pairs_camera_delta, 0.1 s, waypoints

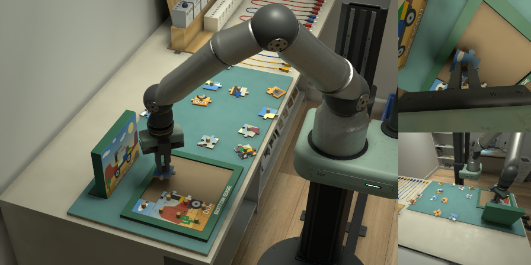R -98 92 1570, 1 78 62, 96 -19 22, 11. Camera 1115, -1 -79 -62

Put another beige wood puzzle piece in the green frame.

position x=-30 y=+46 z=-34 rotation rx=-0.4 ry=+5.6 rz=+5.0 grip=-11
